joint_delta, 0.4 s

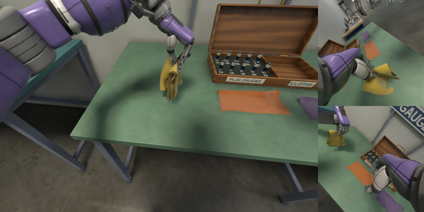R joints -17 96 79 115 -82 80 -164, 449 -326 250, 0 1 -100, 95 31 1, 46, tips 15 16 124, 21 78 125, 4 78 125, -12 77 122. L joints 123 25 -77 72 110 -75 -40, 576 10 157, 0 0 -100, -7 100 0, 0, tips 15 -40 125, 23 -51 126, 2 -47 125, -13 -47 122. Torso joints 361. Base. Head 9 49. Camera 183 12 388, 65 10 -75, 15 -99 0

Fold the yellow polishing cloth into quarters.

R500500500500500500500501t500499500i500500500m500500500r499501501 L499515502521495517543501t504466483i496521490m503509495r500499500 B500500500
